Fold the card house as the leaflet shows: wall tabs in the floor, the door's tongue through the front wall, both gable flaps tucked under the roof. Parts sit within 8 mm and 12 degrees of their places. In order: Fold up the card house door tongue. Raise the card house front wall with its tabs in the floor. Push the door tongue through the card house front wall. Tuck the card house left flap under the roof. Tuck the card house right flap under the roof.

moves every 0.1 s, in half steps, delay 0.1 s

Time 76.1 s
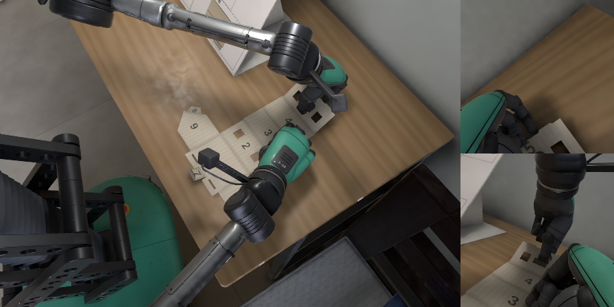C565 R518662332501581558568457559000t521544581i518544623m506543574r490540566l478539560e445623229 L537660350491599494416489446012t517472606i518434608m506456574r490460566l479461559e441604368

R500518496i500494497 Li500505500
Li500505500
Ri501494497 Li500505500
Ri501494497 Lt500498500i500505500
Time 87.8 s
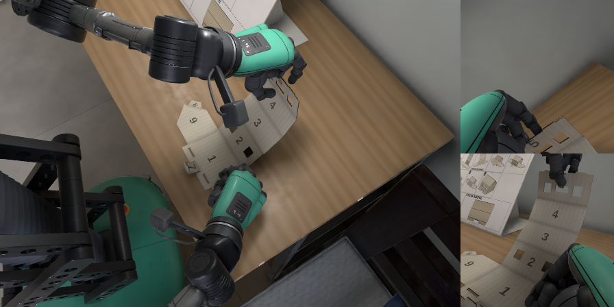C565 R492662313478577560566466567000t521544580i518541622m506543574r490540566l478539560e432618207 L515625338523597513415526454047t516489625i517412627m504441613r489456601l482465577e425617373

Ri502492496 Lt500515498i504488498m501473505r500452508l492442516
Lt500506498m501485499r501485499l497463494
Lm500491499r500494499l500489495
Ll500494497
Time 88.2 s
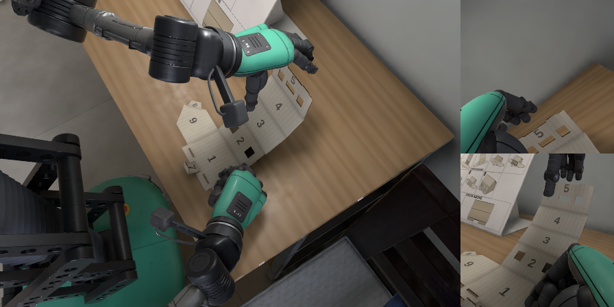C565 R492662313478577560566466567000t521544580i518541622m506543574r490540566l478539560e432618207 L515625338523597513415526454096t515511623i521395625m504397625r488396622l472400604e425617373

Ri502493496
Ri501494497
Ll500499500
Ri501495498
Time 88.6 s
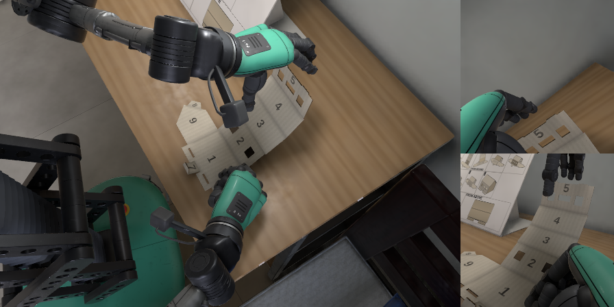C565 R493662313478577560566467567000t521544581i520540622m506543574r490540566l478539560e432618207 L515625338523597513415526454096t515512623i521395625m504394625r488393622l472396603e425617373

Ri499497498
R494514499498500501500i499496498
Ri499498498
R498518497i500497498
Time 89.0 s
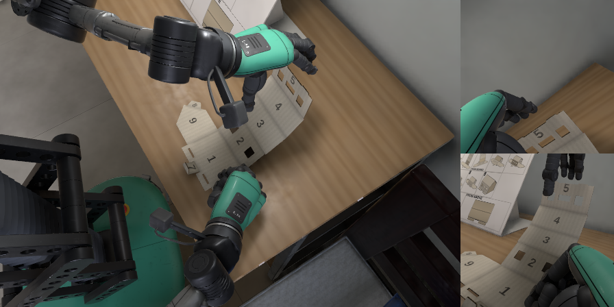C565 R492662313478577560567466567000t521544581i519541622m506543574r490540566l478539560e432618207 L515625338523597513415526454096t515512623i521395625m504394625r488393622l472397603e425617373

Ri500498499
Ri500497499
hold
hold
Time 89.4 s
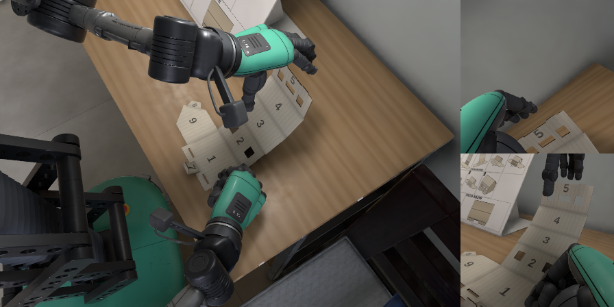C565 R492662313478577560567467567000t521544581i518541622m506543574r490540566l478539560e432618207 L515625338523597513415526454096t515512623i521395625m504394625r488393622l472397603e425617373

R498516497i500498499
hold
Ri499499499
hold
Ri499500500
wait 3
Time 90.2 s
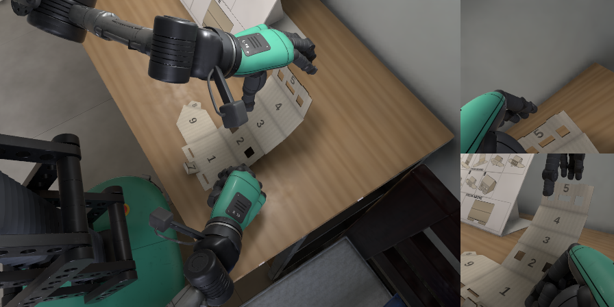C565 R492662313478577560567467567000t521544581i518541622m506543574r490540566l478539560e432618207 L515625338523597513415526454096t515512623i521395625m504394625r488393622l472397603e425617373

hold
Ri499500500
L503496498496502500500t500490502i500504501m500504500r500504500l500503502
Ri498501500 L508480497484504501500t500488502i500509501m500510500r500509500l500504502
L515466498472506504500t500493502i500504501m500501501r500507500e512486511
Ri498502500 L529464505470504505500t500485502i500504501m500502501r500505500l500503501e524472523
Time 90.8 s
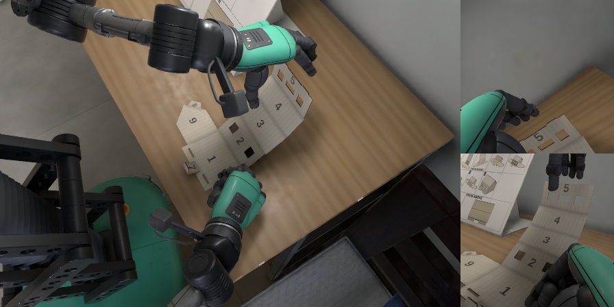C565 R492662313478577560566467567000t521544581i518542622m506543574r490540566l478539560e432617207 L516622337522598502414520453086t515502625i521403626m504400625r488401622l472403606e426616374

L546472516477504505500t500498500i500499499m500504500r500501500l500502501e533464529
L559484526486502504500i500501499m500503499r500504500e534462524
Ri498501501 L566496534493500504500m500504500e532466513
L568502537i500502499m500503500e530464510
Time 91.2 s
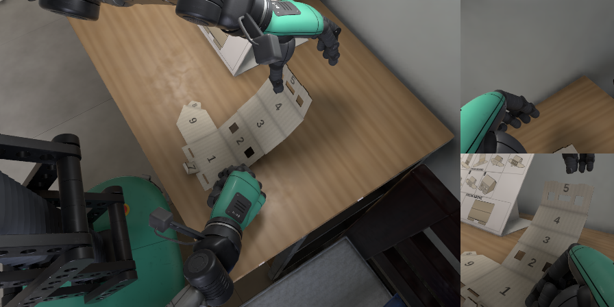C565 R492662313478577560567467567000t521544581i518542622m506543574r490540566l478539560e432618207 L527618341519598490413512453081t515499625i521404626m504403625r488405622l473405607e433608379

Ri499500500 L564510533498500501500t500488501i500505501m500504500e527464513
L542522525t500501500i500501500m500502500e515478512
L520538513500500500500t500495500i500503500m500502500
Ri498501500 L507544503t500506499i500499499m500499500
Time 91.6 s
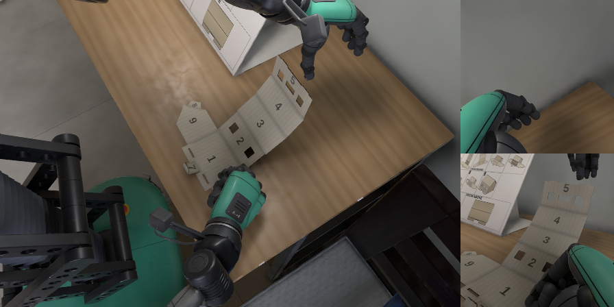C565 R492662313478577560567467567000t521544581i518542622m506543574r490540566l478539560e432618207 L536622346518598489412510453074t515496625i521407626m504407625r488405622l472405607e436604380

L502540499m500499500
Ri499501500 L501526497
Ri499500500 L500512500
hold
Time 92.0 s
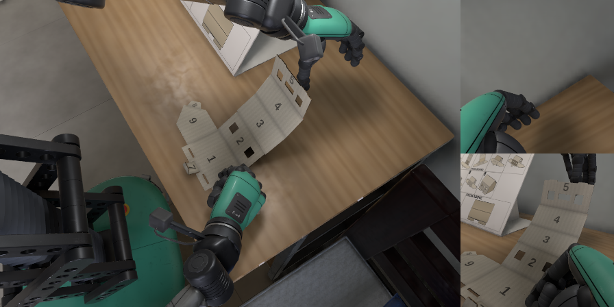C565 R492662313478577560567467567000t521544581i518542622m506543574r490540566l478539560e432618207 L536628346518598489413511453079t515499625i521406625m504406625r488405622l472405607e434606380

Ri499499500 Lt500501500
Ri499499500
hold
L504502500
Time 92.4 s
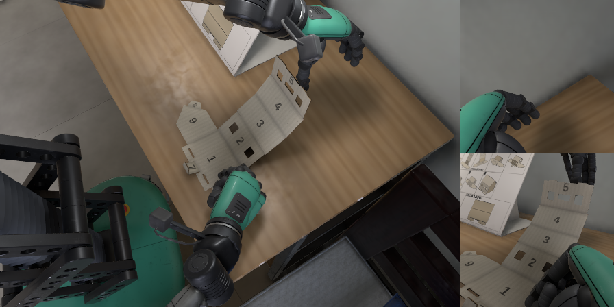C565 R492662313478577560567467567000t521544580i518541622m506543574r490540566l478539560e432618207 L536627346518598489413511453079t515500625i521406625m504406625r488405622l472405607e434606380

hold
Ri499500500
Ri499501500
hold
Ri498502500 Ll500498499
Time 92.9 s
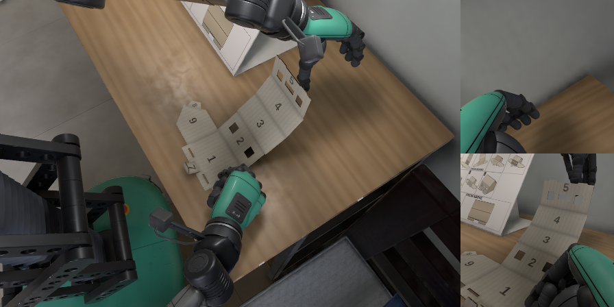C565 R492662313478577560567467567000t521544581i518542622m506543574r490540566l478539560e432618207 L536628346518598489413511453079t515500625i521406625m504406625r488405622l472405607e434606380

Ll499491496
Ll498494497
Ll496495498
Ll496495497
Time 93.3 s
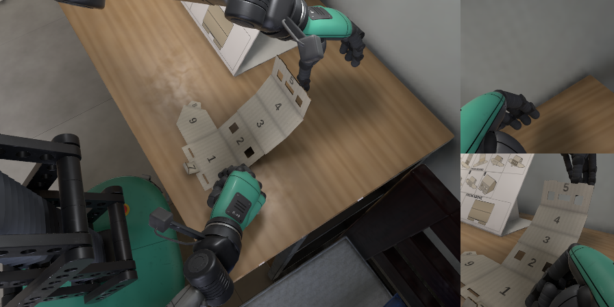C565 R492662313478577560567467567000t521544581i518542622m506543574r490540566l478539560e432618207 L536628346518598489413511453080t515500625i521406625m504406625r488405622l471400605e434606380

Ri499500500
Ll498495497
Ri499499500 Ll498493495
Ri499498500 Ll498493495
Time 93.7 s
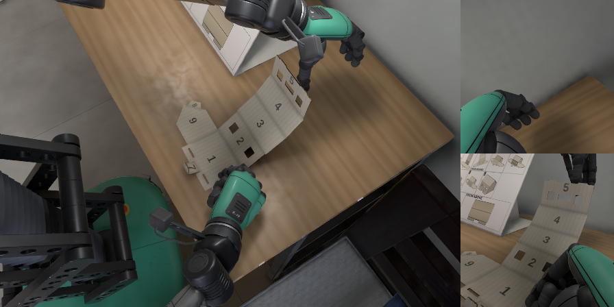C565 R492662313478577560567467567000t521544581i518542622m506543574r490540566l478539560e432618207 L536628346518598489413511453080t515500625i521406625m504406625r488405622l467392600e434606380

Ri500498499 Ll498494495
Ll498493494
Ll498494494
Ll498493493
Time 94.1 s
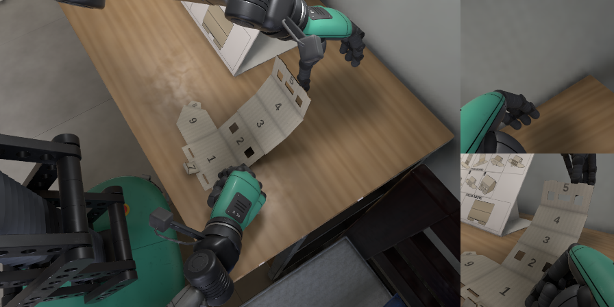C565 R492662313478577560567467567000t521544581i518542622m506543574r490540566l478539560e432618207 L536628346518598489413511453080t515500625i521406625m504406625r488405622l464383592e434606380

Ll498494493
L492496495499500503500l498495494
Ri500498499 L476488489498500504500
L456480478497500507500
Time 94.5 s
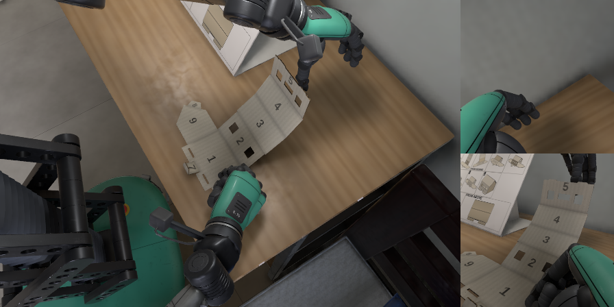C565 R492662313478577560567467567000t521544581i518542622m506543574r490540566l478539560e432618207 L534626345517598489412510453079t515500625i521406625m504406625r488405622l462377585e434606380

Ri500497499 L440474469496500509500
L428474461
Ri500497499 L420474456e483514506
L416480454e480514506
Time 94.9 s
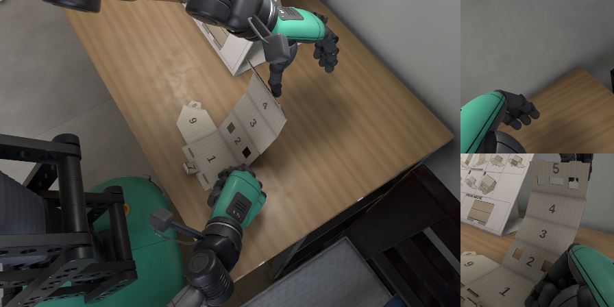C565 R492662313478577560567467567000t521544581i518541622m506543574r490540566l478539560e432618207 L519621337514598487412506452079t515500625i521406625m504406625r488405622l462377585e430609381

L413484453502500499500
Ri500498499 L413494453503500498500
L412506451503500498500
Ri500499499 L415518452503500498500
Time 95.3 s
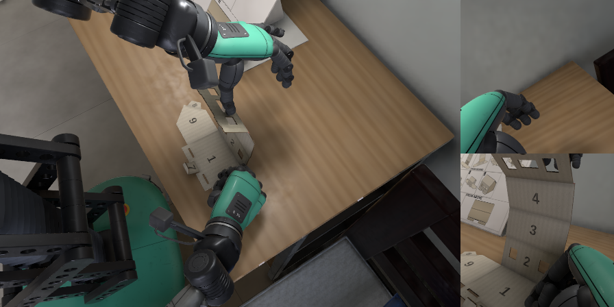C565 R492662313478577560567467567000t521544580i518541622m506543574r490540566l478539560e432617207 L501619327516598489413509452079t515500625i521406625m504406625r488405622l462377585e425614380

Ri499500500 L416528454502500496500
L419540454503502493500e465524501
L423550457505502490500e464522504
Ri499500500 L433554462511500484500e464518504
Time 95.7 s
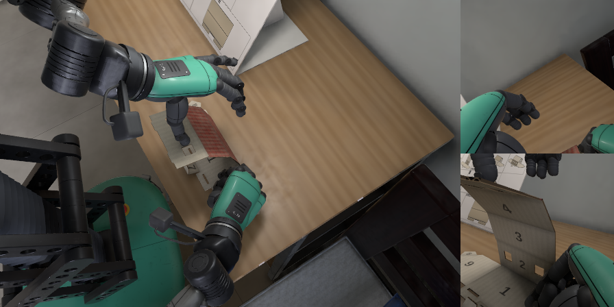C565 R492662313478577560567467567000t521544580i518541622m506543574r490540566l478539560e432618207 L484626318522597491413515453079t515500625i521406625m504406625r488405622l462377585e418619380

Ri499501500 L445552469514500474500e467514504
L457548477515500467500e471510511
Ri499502500 L470546486514502465500
L488542496509506466500
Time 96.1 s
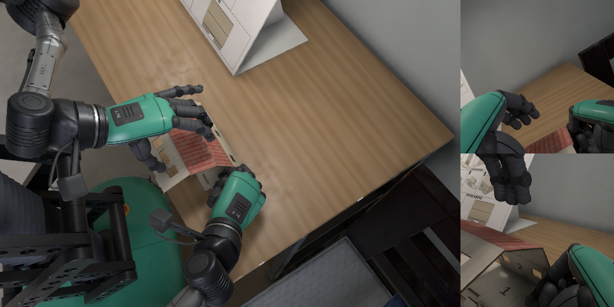C565 R492662313478577560567466567000t521544581i518542622m506543574r490540566l478539560e432618207 L475636313543590501419539456079t515500625i521406625m504406625r488405622l462377585e412621382

L509538506501508468500
L528530518497508476500
L543516527493506488500
L553508531490506499500e505476535
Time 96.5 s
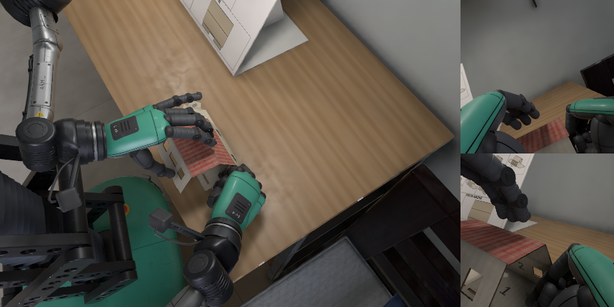C565 R492662313478577560567466567000t521544581i518543622m506543574r490540566l478539560e432618207 L480641316558581498425552460080t515501624i521406625m504406625r488405622l462377585e408619389

Ri499500501 L555510531487504506500e509474532
L543508523490504506500
Ri500498499 L521504510493502504500
hold
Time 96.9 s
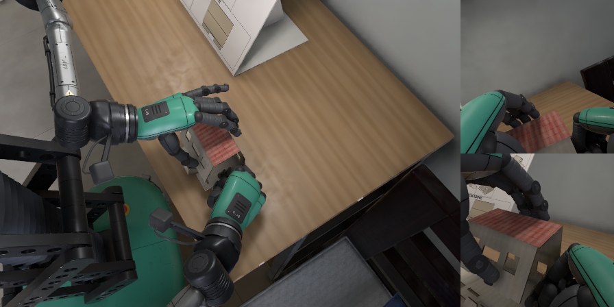C565 R492662313478577560566467567000t521544580i518541622m506543574r490540566l478539560e432617207 L488643320555583491422547458080t515501624i521406625m504406625r488405622l462377585e409616393

Ri499500499
Ri499500500
hold
Ri499499500 L506508501495500510500
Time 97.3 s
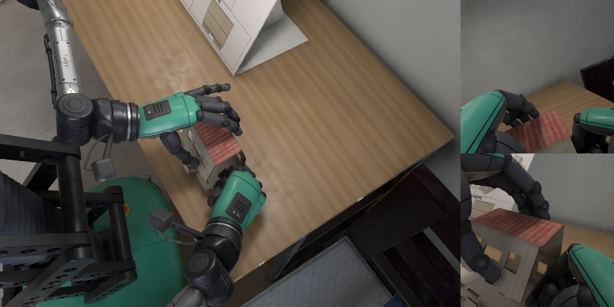C565 R492662313478577560567467567000t521544581i518542622m506543574r490540566l478539560e432617207 L488643320554583490422546458080t515501624i521406625m504406625r488405622l462377585e409616393

L510516505486500523500
L514520508480500529500
L514522508479502530500
Ri499500500 L514522508480502532500
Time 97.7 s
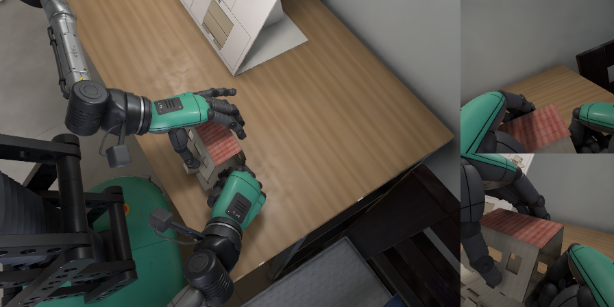C565 R492662313478577560567467567000t521544580i518541622m506543574r490540566l478539560e432617207 L489647321539590479415526454080t515501624i521406625m504406625r488405622l462377585e409615395

Ri499501500 L511522507480500532500e511490510
L508522505483500522500
Ri499502500 L501522502488500507500
L495524496496502490500l500501501
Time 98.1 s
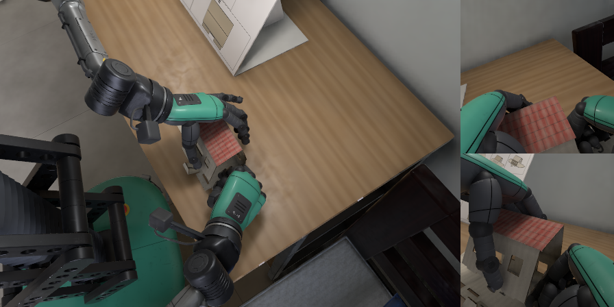C565 R492662313478577560567467567000t521544581i518542622m506543574r490540566l478539560e432618207 L490652321526591468413508452080t515501624i521406625m504406625r488405622l462376584e410613396

L491522494507502477500
Ri499501501 L492516495508500479500l501501502
Ri499501501 L496512498504500488500l501500501
Ri499499500
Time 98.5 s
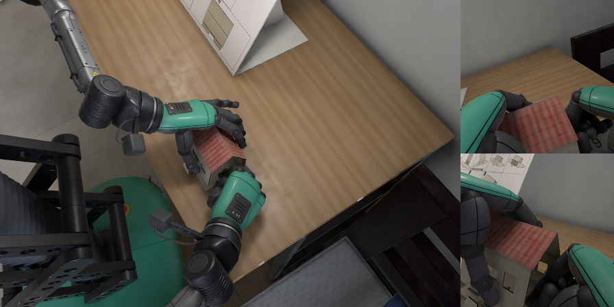C565 R492662313478577560567467567000t521544581i518542622m506543574r490540566l478539560e432618207 L489654321536589472414520453080t515501624i521406625m504406625r488405622l462377586e406615396

Ll500500499
hold
hold
L502502499l498496495
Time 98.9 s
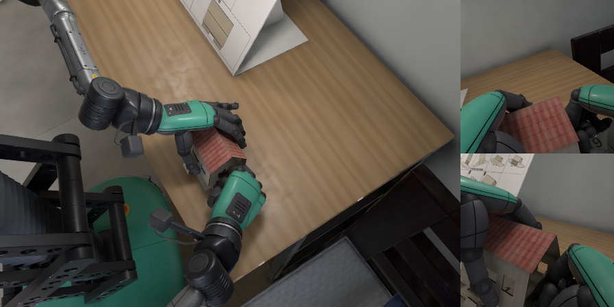C565 R492662313478577560567467567000t521544581i518542622m506543574r490540566l478539560e432618207 L489654321536589472414520453081t515501624i521406625m504406625r488405622l463378588e406616396

Ll498496495
Ri499501500 L501506497501500494500l498497495
L498508497506500487500l499497495
L495510496508500483500l499497495
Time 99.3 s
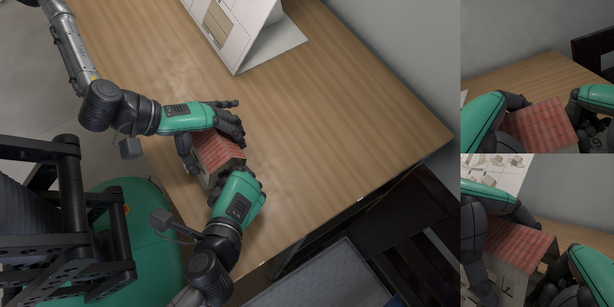C565 R492662313478577560567467567000t521544581i518542622m506543574r490540566l478539560e432618207 L489654321540588474415525454081t515501624i521406625m504406625r488405622l461375583e405616395

L497512495508502483500
hold
Ri499500500
hold
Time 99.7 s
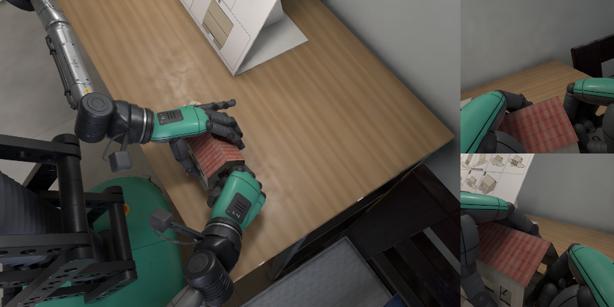C565 R492662313478577560567467567000t521544581i518542622m506543574r490540566l478539560e432618207 L488655320546586477417533455081t515501624i521405625m504406625r488405622l460373581e404617395

Ri499499500
hold
L502502499499500498500
Ri499500500 L502504499498502497500
Ri499501500 L503504501498502494500
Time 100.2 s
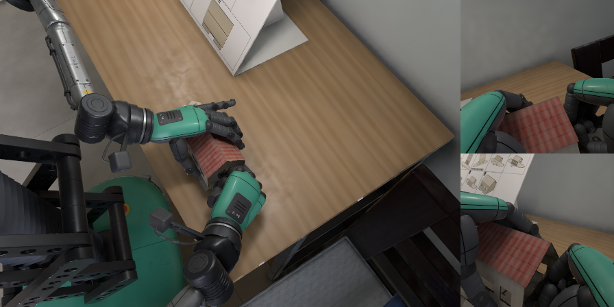C565 R492662313478577560566467567000t521544580i518542622m506543574r490540566l478539560e432618207 L488655320548585477417534456081t515501624i521404625m504406625r488405622l460373581e403617395

Ri499502500 L504504502498502494500
L504504502497502495500
Ri498504501 L504504502498502497500l500500501
Ll500499499
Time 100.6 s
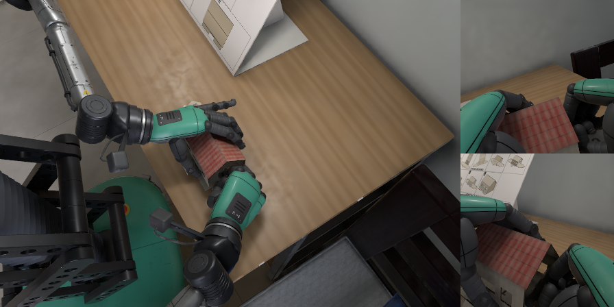C565 R492662313478577560567467567000t521544581i518543622m506543574r490540566l478539560e432618207 L488656320550583476418537456082t515502624i521404625m504406625r488405622l460373581e403617395

Ll501500500
Ll501502503
Ll501503504
Ri499502501 L501502502496502498500
L501502502496502493500
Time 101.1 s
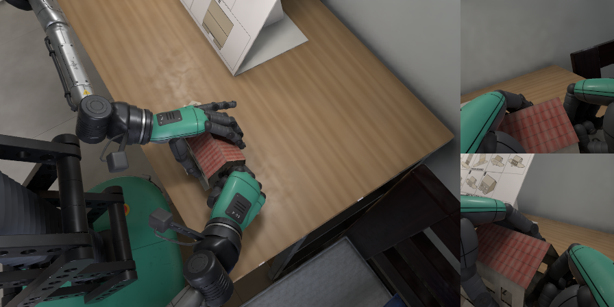C565 R492662313478577560567467567000t521544581i518543622m506543574r490540566l478539560e432618207 L488655320550583476418537456082t515502624i521404625m504406625r488405622l462376584e402617395

Ri499501501 L502502503496500493500
Ri499500500 L502502503496500493500
Ri500499499
Ri500498499 Ll500501501
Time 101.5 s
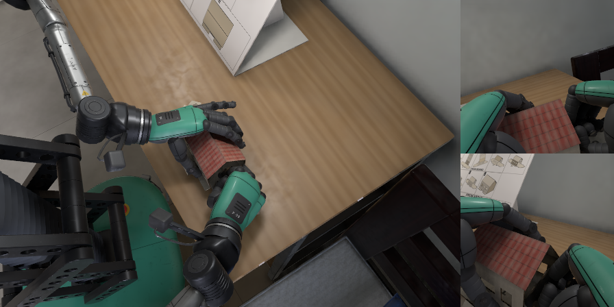C565 R492662313478577560567467567000t521544581i518543622m506543574r490540566l478539560e432618207 L489655320553581475419540456082t515502624i521404625m504406625r488405622l462376584e401617396

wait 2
Ri500497499
L502504503
L502506503
hold
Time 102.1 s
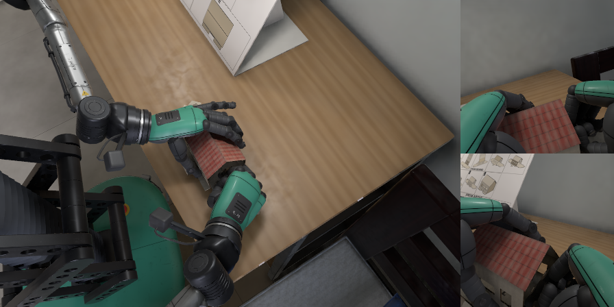C565 R492662313478577560567466567000t521544581i518542622m506543574r490540566l478539560e432618207 L489655320553581475419540456082t515502624i521404625m504406625r488405622l462377585e401617396

L502506503
hold
Ri500498499
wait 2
Ri500499499 L502512503
L502514503
L502516503
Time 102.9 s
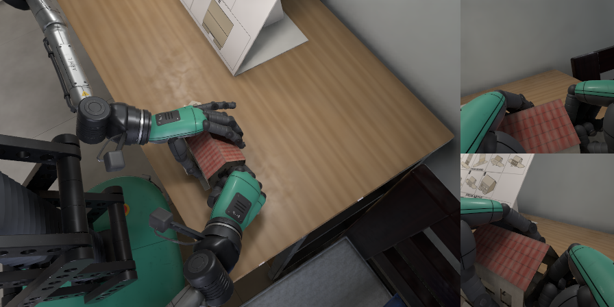C565 R492662313478577560566466567000t521544581i518543622m506543574r490540566l478539560e432618207 L488655320553581475419540456082t515501624i521404625m504406625r488405622l462377585e401617396

L504518502
hold
Ri500497499 L505518504
hold
Ri501496498
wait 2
Ri500495498 Li500491498m500486499r500490499
R497518499 Li502484495m500483498r499483496
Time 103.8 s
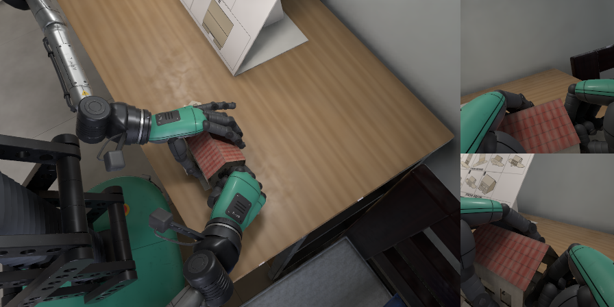C565 R492662313478577560567466567000t521544581i518542622m506543574r490540566l478539560e432618207 L488656320553581475419539457084t516501624i521402624m504402626r488403622l462377585e401617396

L505518504i503484495m501483497r498483496
Li503485494m501483495r496484494
L505518504i502486493m500483494r495484493
Li501489493m500484493r495485492
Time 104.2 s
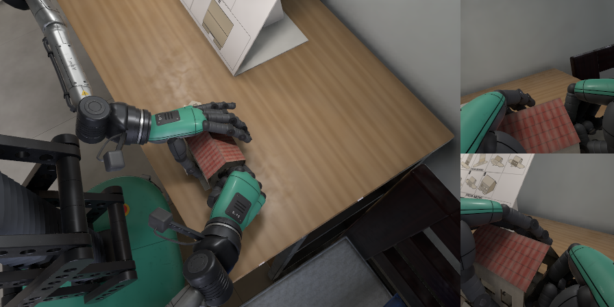C565 R492662313479577560566466567000t521544581i518542622m506543574r490540566l478539560e432618207 L488656320553581475419539457096t516500624i524382618m505380621r484382616l462377585e401617396

Li501491493m500485492r497485490
Ri500497498 Li501491492m500488493r500486489
Li501489491m500491495r504486488
hold
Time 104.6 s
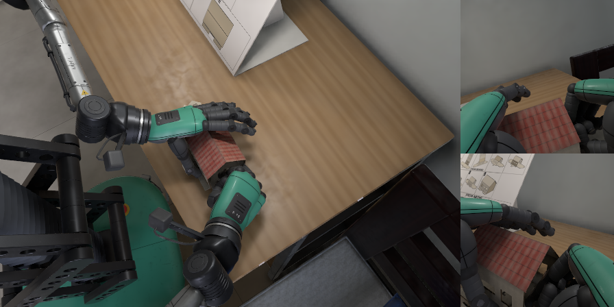C565 R492662313479577560566466567000t521544581i518542622m506543574r490540566l478539560e432618207 L488656320552581475419539457096t516500625i526369608m505361612r481362603l462377585e401617396

hold
hold
Ri501496498 L503498501501498502500
Ri501495498 L500494500
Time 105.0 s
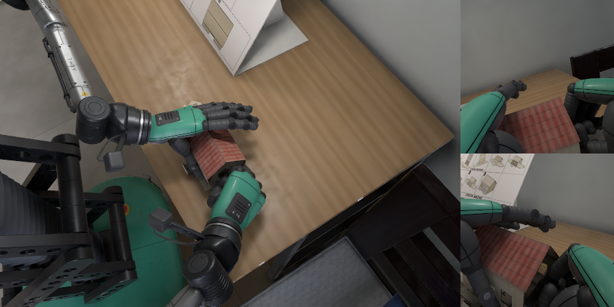C565 R492662313479577560567466567000t521544581i518542622m506543574r490540566l478539560e432618207 L488656321552582477419539457096t516502624i526363603m505358610r485356597l462377585e401618395

R498518497 L501486497502496499500i501495493m500495497r498500501
L495480496504496500500i501495494
L487474491510496496500m500496497
L489484493m500496497
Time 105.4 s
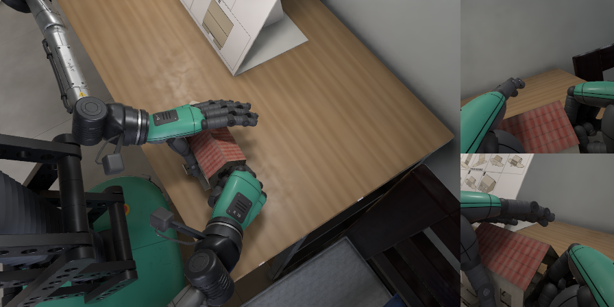C565 R492662313478577560567466567000t521544581i519541622m506543574r490540566l478539560e432618207 L487653320552583480420540456096t515501624i527358598m505354608r483355598l462377585e402619394

L493494497503498498500i500499499
Ri500497498 L500500500i500499500m500497498
Lm500497498r500500499
Lm500497497
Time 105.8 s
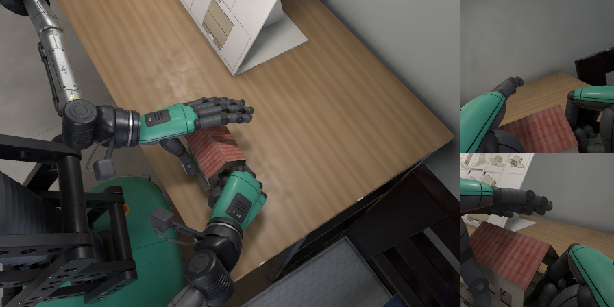C565 R492662313478577560567466567000t521544581i518541621m506543574r490540566l478539560e432618207 L486651320554582483421543456096t515501624i527357597m504349604r483356598l462377585e402619393

L496496498503500498500m500498498
L476482492514496491500
L459476488520494487500
R497516495i501496498 L456492490515496490500
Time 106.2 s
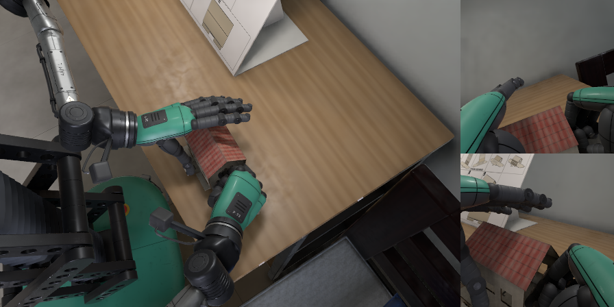C565 R492662313478577560567466567000t521544581i518541621m506543574r490540566l478539560e432618207 L483649319557581489423548458096t515501624i527357597m504347602r483355597l462377585e400621391

L466510495507498496500
Ri501495498 L484514501
Ri500494497
R496516498
